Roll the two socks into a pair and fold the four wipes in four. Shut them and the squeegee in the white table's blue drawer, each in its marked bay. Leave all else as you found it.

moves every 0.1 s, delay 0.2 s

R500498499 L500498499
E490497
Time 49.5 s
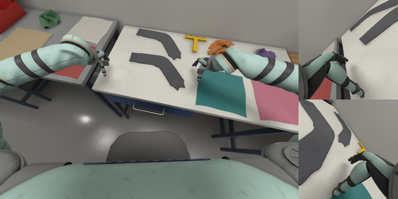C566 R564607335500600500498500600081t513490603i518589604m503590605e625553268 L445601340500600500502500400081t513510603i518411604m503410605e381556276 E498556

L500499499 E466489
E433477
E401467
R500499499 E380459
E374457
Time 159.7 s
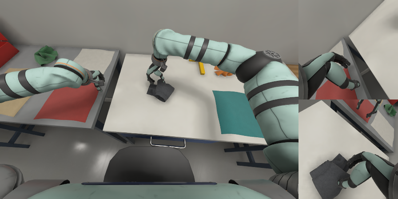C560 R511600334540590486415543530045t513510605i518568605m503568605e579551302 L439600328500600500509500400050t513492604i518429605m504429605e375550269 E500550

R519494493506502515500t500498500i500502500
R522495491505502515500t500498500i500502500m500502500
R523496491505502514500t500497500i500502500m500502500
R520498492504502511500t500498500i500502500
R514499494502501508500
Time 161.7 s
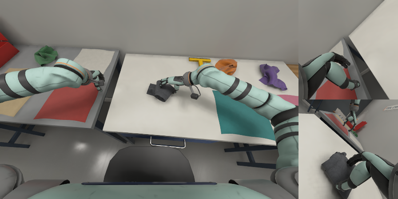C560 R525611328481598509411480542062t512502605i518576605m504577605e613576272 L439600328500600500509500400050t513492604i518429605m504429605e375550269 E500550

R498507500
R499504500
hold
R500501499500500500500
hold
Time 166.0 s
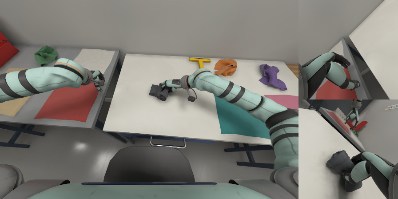C560 R524616328481598509412479542010t513534601i518556604m503557604e612579272 L439600328500600500509500400050t513492604i518429605m504429605e376550269 E500550

Rt504525487i499476490m500488496
Rt504526485i497475489m500487495
Rt504527485
Ri500474489
Rm500487495
Rt503528484
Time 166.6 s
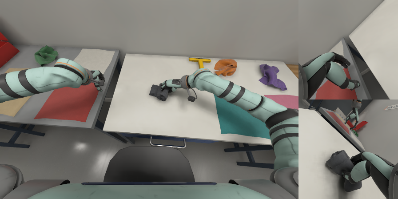C560 R524616328481598509412479542008t514534601i520554605m504555604e612579272 L439600328500600500509500400050t513492604i518429605m504429605e376550269 E500550

Ri498474488
Rm501487495
Ri499473488
R501503499
Ri498473488
Rt504529483m500486494
hold
Ri498473487
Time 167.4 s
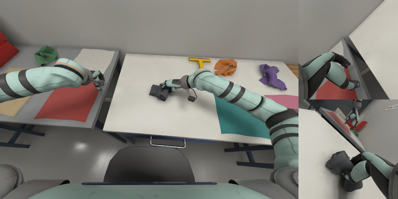C560 R524616328481598509412479541008t513533602i518554605m503554605e612579272 L439600328500600500509500400050t513492604i518429605m504429605e376550269 E500550

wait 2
R500499499498500497500
R500494500497500493500
R499490500496500490500t504530482
R497486500495500488500i498473487
R496486501494500487500
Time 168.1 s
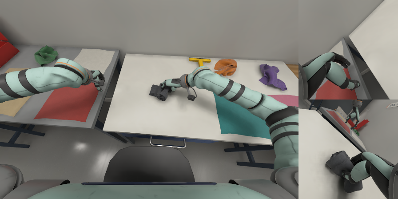C560 R524615328485599507411484542008t514533602i518553605m502553605e611577274 L439600328500600500509500400050t513492604i518429605m504429605e375550269 E500550

R496488501494499487500t504531482
R495489501494499487500
R494490502494499486500i498473487m502487495
R492491502494498486500t504532481
R491492502494498487500
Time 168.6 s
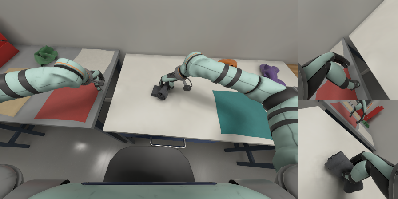C560 R523609329509600496410510542008t513532603i518553605m502552604e604566286 L439600328500600500509500400050t513492604i518429605m504429605e375550269 E500550

R490494503494498487500t504534480
R490495503495498487500
R492496503496499489500
R495497502498500493500i498474487m499488494
R498498500499500497500
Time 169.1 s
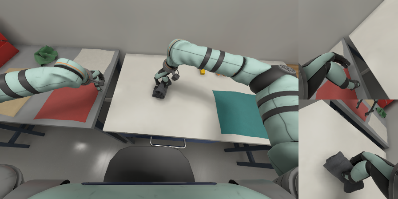C560 R519606330534593486414537536008t514531603i519551605m505551605e590556297 L439600328500600500509500400050t513492604i518429605m504429605e375550269 E500550

hold
hold
hold
hold
R499499499499499496500
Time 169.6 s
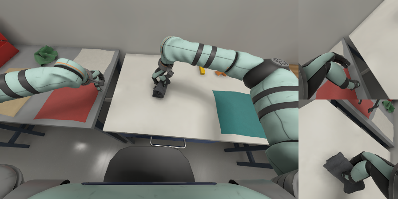C560 R517605331540590483417544534007t513531603i517551605m502550604e585554300 L439600328500600500509500400050t513492604i518429605m504429605e375550269 E500550

R497500500497499492500
R494501501496499489500
R493503501495498486500
R493505501495498485500i499474487
R492506502495498485500t505535479
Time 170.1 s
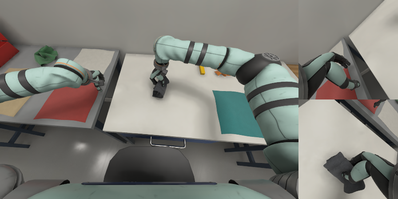C560 R516606331552583480423556530007t513531603i517551605m502550604e578552302 L439600328500600500509500400050t513492604i518429605m504429605e375550269 E500550

R491508502495498485500
R491510502495499486500
R493509501497499489500
R496507500498499493500t504536479m502489495
R498503500499499496500
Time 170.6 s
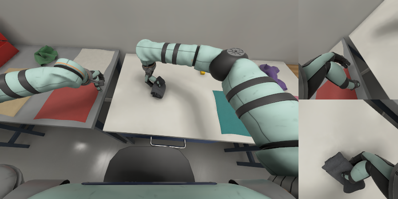C560 R512611333573563473441578521007t514530604i518550605m502550604e558550305 L440600328500600500509500400050t513492604i518429605m504429605e376550269 E500550

hold
Ri498475487m500488495
hold
hold
Rt504537478i498474487
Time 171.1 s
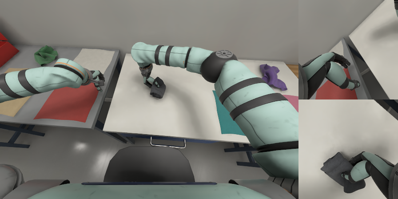C560 R511612333577558473445581519007t514530604i518550605m503549604e551551305 L440600328500600500509500400050t513492604i518429605m504429605e376550269 E500550

hold
hold
Rt505538478
Ri498474486
hold
Rm502488494
hold
Rm501488494
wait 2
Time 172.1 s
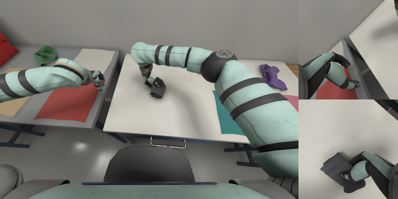C560 R511612333577558474445581519007t514529604i518549605m505549604e551551305 L440600328500600500509500400050t513492604i518429605m504429605e376550269 E500550

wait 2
R501498498500500501500t504537479i498475487
R502497498501500502500t502527487i498482492m499492497
R502497499501500502500t499510497i499494498m499498500
R501498499500500502500t498499500i498502500m499502501
R501498499500500502500t497497500i496505500m500504500
R501497499501500502500t498500499i498501499m500502499
R501497499501500502500t498496499i499504499m500505499
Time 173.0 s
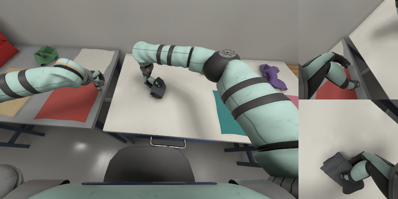C560 R511612333575561474443579520011t514527605i519551606m504550606e553551305 L440600328500600500509500400050t513492604i518429605m504429605e376550269 E500550

R501497498501500502500t499498499i499502499m500503500
R502498498501500502500t499494499i500507499m500507500
R502498499500500502500i501503500m500503500
R501497499500500502500t500493499i501505500m500504500
R501497499501501502500t501496500i501503501m500503500
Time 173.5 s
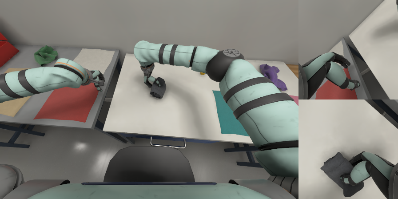C560 R511611333573564475440577521023t512522604i517557605m503557605e556551305 L440600328500600500509500400050t513492604i518429605m504429605e376550269 E500550

R501498499501501502500t501497501i500504501m500504500
R501498499501500502500
hold
hold
hold
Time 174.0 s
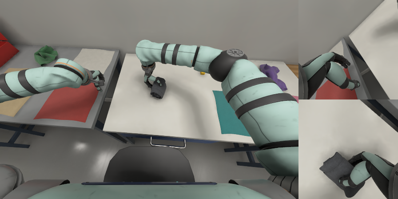C560 R511611333570567475437574522035t512515604i518563606m503563605e558551305 L440600328500600500509500400050t513492604i518429605m504429605e376550269 E500550

hold
R494496501500500502500t500499500i500502500m500502500
R486494504501500505500t500498500
R486491504503500508500t500497500i500504500m500503500
R490488503504500510500t500498500i500502500m500501500
R495484501505501513500t500497500i500503500m500502500
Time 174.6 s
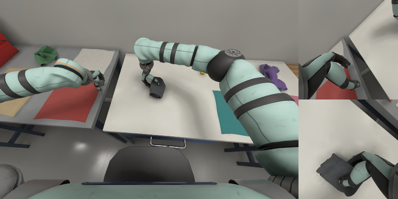C560 R506609335567571476433571523038t512514605i518565606m503565605e556551305 L440600328500600500509500400050t513492604i518429605m504429605e376550269 E500550

R500481499505502515500m500502500
R503480498506503514500m500502500
R504482498506505514500
R506484499505508512500m500501500
R511486499505510510500
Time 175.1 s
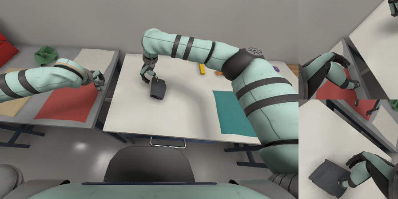C560 R504601335546587483419549533045t512511605i518568606m503568605e567550305 L440600328500600500509500400050t513492604i518429605m504429605e376550269 E500550

R517488498506511510500e531505492
R522488498506511510500
R528489498506511509500
R532490498506512509500
R536492498505512509500
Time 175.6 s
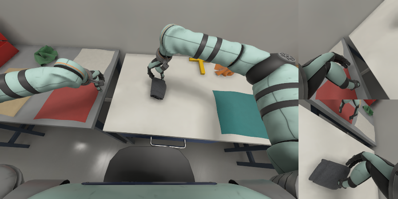C560 R511595335525596487420528553045t512511605i518568606m503569605e585550300 L440600328500600500509500400050t513492604i518429605m504429605e376550269 E500550

R538493497505511509500
R532495497504508507500
R523497498503506505500
R511498499
hold
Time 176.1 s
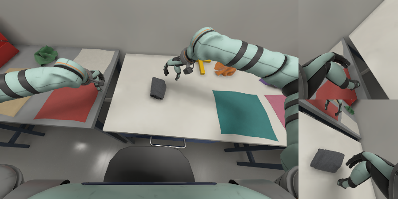C560 R529592335507599493429510569045t512511605i518568606m503569605e606551288 L439600328500600500509500400050t513492604i518429605m504429605e375550269 E500550

hold
R500498499
hold
B498496500
B495489499
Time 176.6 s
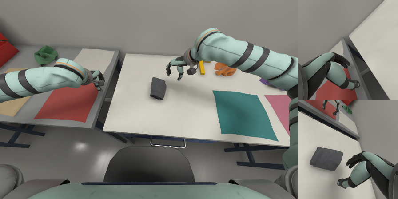C560 R530591335506600494430509571045t512511605i518568606m503569605e609551285 L439600328500600500509500400050t513492604i518429605m504429605e375550269 E500550

B491480498
B488472497
B484465496
B481459495
B479454494
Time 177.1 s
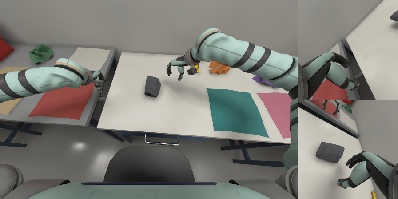C560 R531591334507600494430509571045t512511605i518568606m503569605e608551286 L440600328500600500509500400050t513492604i518429605m504429605e375550269 E500550

B477448494
B474444494
R502499499 B473441493
B472439493
B472438493
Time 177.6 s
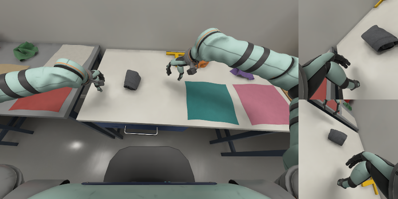C560 R531592334507600494430509571045t512511605i518568606m503569605e606551287 L440600328500600500509500400050t513492604i518429605m504429605e372550270 E500550

B471438493
B472439493
B473441493
B475444493
B477448494
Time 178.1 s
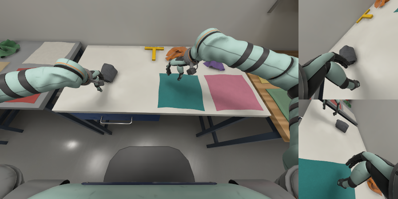C560 R530592335506600494430509571045t512511605i518568606m503569605e605551288 L439600328500600500509500400050t513492604i518429605m504429605e372550270 E500550

B479453495
B481459495
B484466496
B488474497
B492481498
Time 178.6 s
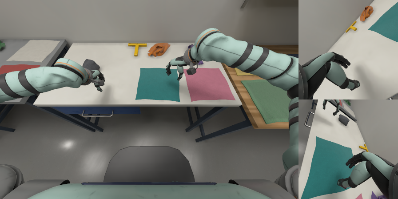C560 R530592335506600494430509571045t512511605i518568606m503569605e606551287 L439600328500600500509500400050t513492604i518429605m504429605e372550270 E500550

B495489499
hold
hold
R498499505501504500500i500499500m500499500 L505499507t500499500i500501500m500501500
R501500511501508501500t500502500i500498500m500497500 L515499516500501500500t500495500i500503500m500502500
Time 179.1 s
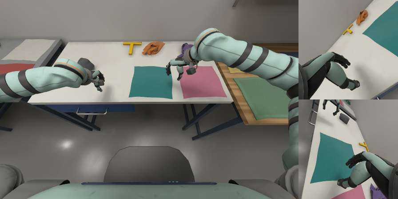C560 R530592335506600494430509571045t512511605i518568606m503569605e608551286 L439600328500600500509500400050t513492604i518429605m504429605e375550269 E500550

R503502517502511501500t501506500i500496500m500498500 L524499524500503500500t501483498i500510499m500505499
R503504522503514501500t500502500i500498500m500498500 L529499530501503500500t500496500i500504500m500504500
R502505525503516502500t500506499i500496499m500498500 L530500533501503500500t500495500i500504500m500503500
R502507525502516502500t501514497i500490498m500494499 L529501533501503500500t500491498i500508499m500506499
R502509525502515501500t500502500i500498500m500496500 L527501533501503500500t500501500i500502500m500503500
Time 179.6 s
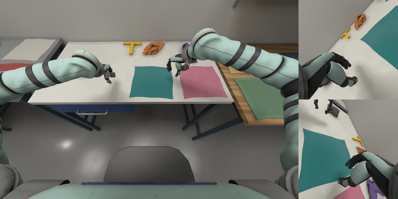C560 R531594344504600496445506583039t513514605i518565606m503566605e606552288 L450601340500600499505499400035t513483604i518436605m504434605e383555279 E500550

R501509525503515501500t500506500i500495500m500497500 L527502533501503500500t500495500i500504500m500502500
R501510526503516501500t500496501i500501500 L527502533501503499500t500504501i500499501
R502511527503516501500t500503500i500497500m500499500 L526503533501503499500t500499500i500501500
R502514527502515500500t500498500i500501500m500498500 L525506533501502500500t501491498i500507499m500504500
R502516527501515500500t500500501i500500501 L524510533501502500500t500500501i500502500
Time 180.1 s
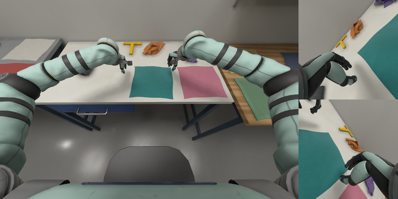C560 R532599359500600498472502596027t513521604i518559605m503561605e599556292 L465603359500600499500499400028t513480604i518440605m504437605e401560293 E500550

R501518528501515500500t500501500i500499500m500499500 L523514533t500501500m500499500
R501519528501514499500t500507499i500495499m500499500 L522516531502502500500t500497500i500502500m500501500
R501516522501511499500t500502500i500499500 L517513524t500502500i500499500m500502500
R500511514501508500500t500498500m500498500 L511509516
R500505506 L506504507
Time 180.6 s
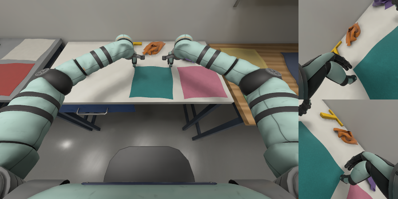C560 R533610374500600499499501600021t513524604i518556605m503559605e587561297 L478610377500600499496499400021t513476604i518444605m504440605e422564301 E500550

R500500501501501500500
L499498499
hold
hold
hold
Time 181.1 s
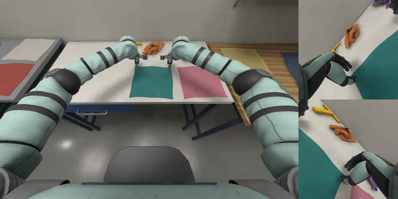C560 R533612378500600500504500600024t513521604i518557605m503558605e582563299 L481612380500600500496500400024t513479604i518442605m504442605e428565302 E500550

L500498499
L501498499
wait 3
R499500498501501500500 L500500498
R499503498 L500503498501500500500
R499505498502500500500 L499505499502501500500
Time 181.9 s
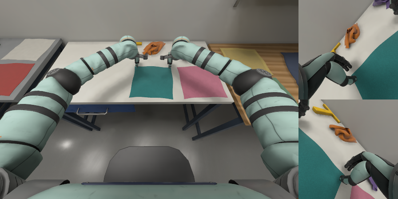C560 R533612378500600500504500600024t513521604i518557605m503558605e582563298 L481612380500600500496500400024t513479604i518442605m504442605e428565302 E500550

R499507498503500500500 L499506499503501499500
R499507497503500500500 L499508499503500499500
R499507497503500500500 L499508499502500500500
R500506498 L499505499502500500500
R499503498501500500500 L500503499502500500500
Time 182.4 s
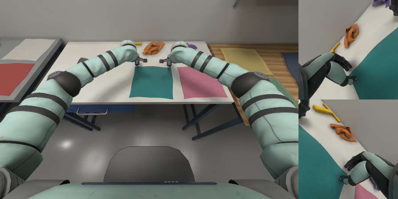C560 R532616377500600504505496600024t513521604i518557605m503558605e583566298 L481616381501600504495504400024t513479604i518442605m504442605e427567301 E500550

R499501498
hold
R500500500 Lt500500501
hold
Rt500501501i500498500m500498501 L499502499t500499501i500502500m500502501
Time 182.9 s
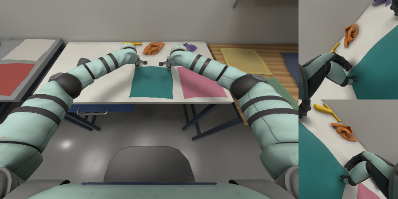C560 R532618377500600506505494600024t513521604i518557605m503558605e583567298 L481618381501600506495506400024t513479604i518442605m504442605e427568301 E500550

Rt500503500i500497499m500499500 Lt500497499m500501500
Rt501513497i500491498m500496499 Lt501487497i500509498m500504499
Rt500503500i500498500m500499500 Lt500496500i500502500m500501500
Rt501508498i500495499m500496499 Lt501491498i500505498m500503499
Rt500496501i500502501m500499500 Lt500503502i500499501m500502501
Rt500502500i500498500m500498500 Lt501492498i500506499m500504499
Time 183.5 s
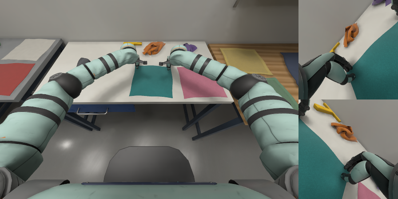C560 R532618377500600506505494600012t513529603i518551604m503555605e583567298 L481618381501600506495506400012t513471603i518448604m504445605e427568301 E500550

Rt501511497i500492498m500496499 Lt502482492i499513495m500507497
Rt500499500i500499500m500499500 Lt503477489i499518493m500509496
Rt501508497i500494498m500496499 Lt502484492i499512495
Rt499495502i500503501m500501501 Lt502489495i500510496m500503500
Rt500505499i500496499m500498500 Lt500513505i501495502m500496504
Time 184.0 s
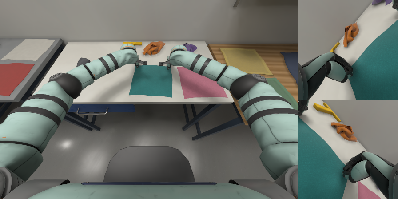C560 R532618377500600506505494600002t514534602i518547604m504551604e583567297 L481618381501600506495506400000t513460600i517454603m504452602e427569301 E500550

Rt499494503i500503502m500500501 Lt500510505i501497502m500497503
Rt500499501i500501501m500499500 Lt501506503m500497502
Rt501510496i499494497m500495498 Lt501495499i500503499m500501500
Rt500500501i500499500m500499500 Lt502488495i500509496m500504498
Rt500505498i500496499m500498499 Lt502486494i500510496m500505498
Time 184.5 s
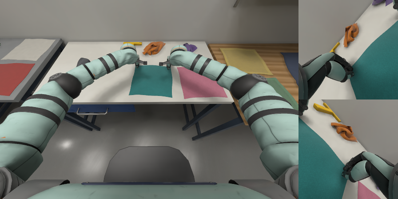C560 R532618377500600506505494600004t513532603i518548605m504550605e583567297 L480618381501600506495506400001t512465603i517452605m504451605e427569301 E500550

Rt499495502i500503501m500501501 Lt503479488i499515493m500507497
Rt500500502i500498501m500497501 Lt505474483i498519490m500509496
Lt506475483i498520489
Rt500502501i500496501m500496501
Rt500504500i500494499m500495500 Lt502507505i500498503m501501502
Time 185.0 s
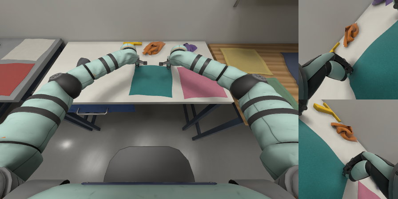C560 R532618377500600506505494600000t513535604i517547605m503547605e583567297 L480618381501600506495506400000t511457600i517456603m503455603e427569301 E500550

R500500499t500505500i500493498m500495500 Lm501502502
Rm500494500 Lt502505504i500499502m501502502
Rt501513495i499490496m500496497 Lt502500502i500504499m501505500
Rt504529486i497480490m501490494 Li500505499m500505500
Rt506541474i495472483m502487491
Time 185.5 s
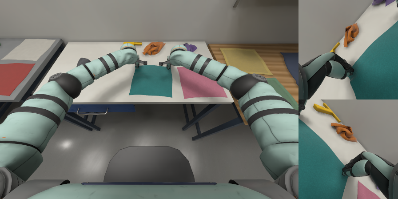C560 R532618377500600506505494600000t512537605i518543606m503541606e583567298 L481618381501600507495507400000t511460603i518456606m503457605e427569301 E500550

Ri495472483 Lt502491497i498508497m500505498
Rt507535476 L500499499t504476489i497518492m501510495
Rt507533478 Lt507464477i496526484m502514491
Lt508463475i496527483m502515490
Rt508526481i496478486m501494497 Li496525484m501515491
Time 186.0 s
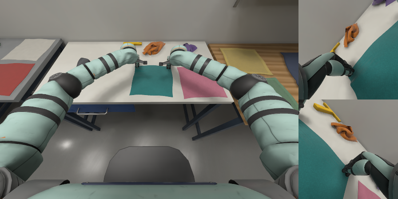C560 R532618377500600506505494600000t511546602i518539604m503538604e583567297 L481617381500600506495506400000t511458604i518459605m503460606e427568301 E500550

Li496524485
Rt508525482 Lt508466477
Ri496477485m501493496 Lt508468478
hold
hold
hold
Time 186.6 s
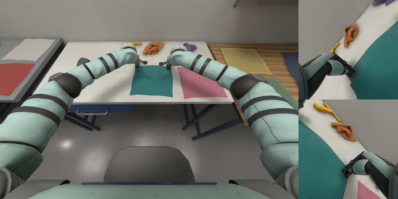C560 R532618377500600506505494600000t511552600i518537604m504533602e583567297 L481618381501600506495506400000t511453602i518461604m503462605e427568301 E500550

hold
Lt508472480m501507496
hold
Lt502513504i500497500m499491503
Lt501513505m499490503
Rt502487505i500505502m499509504
Rt502484504m499509503 Li501498500
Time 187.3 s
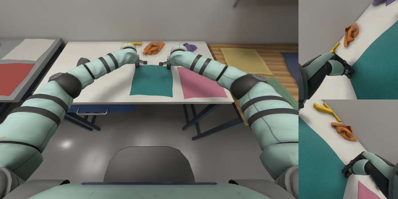C560 R532618377500600506505494600000t511552600i518537604m504533602e583567297 L481618381501600506495506400000t511453602i518460604m504467601e427568301 E500550

Rt505517489i497483491m500497498 Lt500511503m499492503
Rt507528480i495473483m501493496 Lt499511503i501499500m498492503
Li501499501
Rt507526483 Lt499507502i501501500m498494503
Ri496479486 Lt498507502
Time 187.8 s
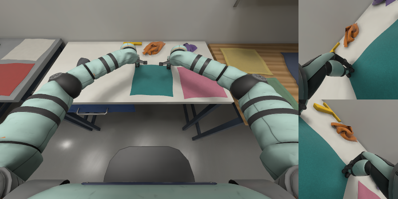C560 R532618377500600506505494600000t511551599i518536603m504533601e583567297 L481618381501600506495506400000t512453601i519459604m504464601e427568301 E500550

hold
Rt502484504i501507503m499510504
Ri501507503m498510504
Rt503503496i498491496m499502501 Li501500501m499495503
Rt505517491i497482490m500497499
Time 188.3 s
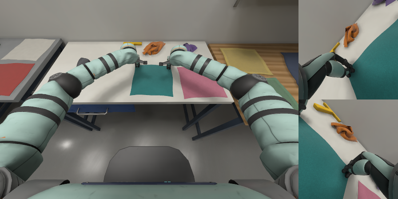C560 R532618377500600506505494600000t511550600i518539605m504534601e583567297 L481618381501600506495506400000t512453601i520460604m503464601e427568301 E500550

Rt507526483i495476484m500494497
Rt507525485m501494497 Lt498499501i499505498m499500503
Rt507524484i496480486m501494497 Lt501484492i497513493m500505500
Rt502493502i500502501m499507503 Lt504471482i495520488m501509497
Rt502483505i501509504m498510504 Lt505470479i496522487m501509495
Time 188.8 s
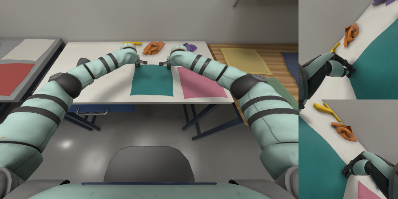C560 R532618377500600506505494600000t511553599i517534602m504532601e583567297 L481618381501600506495506400000t512454602i521462604m503465602e427568301 E500550

Rt501483504i501508503m498510503 Li499521487
Rt504510495i498487494m500499500 Lt501510504i503495502m499490504
Rt506522486i496478487m500494498 Lt501514504i502495502m498489503
Rt507524484i496478485m500494497 Lt500513504i502496501
Rm500494496 Lt503484491i498516491m499503499
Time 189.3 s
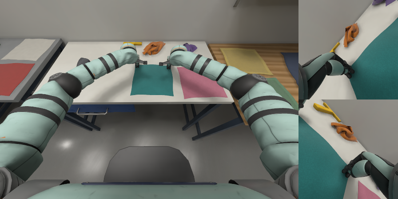C560 R532618377500600506505494600000t510552598i517537604m504534601e583567297 L481618381501600506495506400000t511452602i519460605m504467601e427568301 E500550

Rt507521485 Lt506472482i496524485m500508497
Rt502497500i500499500m499505502 Lt506471480i497523485m500508497
Rt502494501i500501501m498506502 Lt506470479
Rt501490502i500502501m498507502
Rt503504498i498489495m499501501 Lt501513505i502493503m498490504
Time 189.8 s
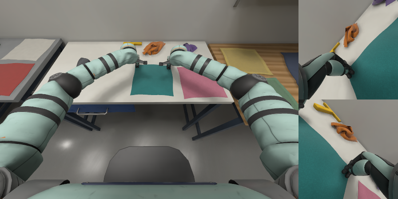C560 R532618377500600506505494600000t511554597i518537604m504533600e583567297 L481618381501600506495506400000t511450601i517464602m504468601e427568301 E500550

Rt505517490i497481488m499496499 Lt501514505i502493502m498490503
Rt506521487i497478486m500495499 Lt500513505i502495501m498490503
Rt507521486
Rt503503498i500495497m499504501 Li501498500
Rt501480506i501509503m498510504 Lt499511503
